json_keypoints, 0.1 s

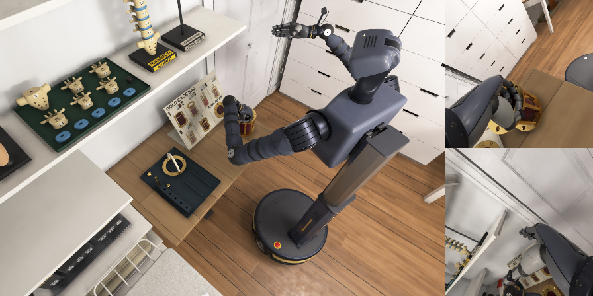R 601 -123 1373, 1 100 -4, 100 -1 -9, 96, tips 15 -12 123, 21 106 124, 4 106 125, -13 107 122, -28 104 102. L 497 126 949, 0 0 -100, 8 100 0, 0, tips 17 -40 106, 20 -51 107, 6 -44 66, -10 -40 59, -21 -40 54. Base. Camera -243 752 2058, 48 -30 -82, -53 -85 0
{"right": {"points": [599.6, -243.4, 1377.2, 542.9, -122.7, 1377.5, 658.4, -124.2, 1367.6], "thumb": [14.9, -12.1, 123.1], "index": [21.1, 105.7, 124.2], "middle": [3.9, 106.3, 125.3], "ring": [-12.5, 106.7, 121.6], "little": [-28.1, 104.4, 102.2]}, "left": {"points": [497.5, 126.4, 1069.3, 498.0, 135.9, 949.3, 496.3, 116.0, 949.4], "thumb": [17.3, -39.9, 106.1], "index": [19.8, -50.6, 107.1], "middle": [6.4, -43.7, 66.4], "ring": [-9.5, -40.4, 59.3], "little": [-21.2, -39.8, 53.5]}, "base": [0.0, 0.0, 0.000]}

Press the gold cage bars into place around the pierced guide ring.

{"right": {"points": [599.6, -243.1, 1377.2, 542.9, -122.5, 1377.5, 658.5, -123.9, 1367.6], "thumb": [14.9, -12.0, 123.1]}, "left": {"points": [497.4, 126.5, 1069.5, 497.9, 136.1, 949.5, 496.2, 115.9, 949.6], "thumb": [18.0, -43.0, 104.8], "index": [20.1, -47.7, 106.2], "middle": [6.3, -43.6, 66.7], "ring": [-10.5, -41.9, 59.4], "little": [-20.8, -39.9, 53.1]}, "base": [-0.2, 0.1, 0.000]}
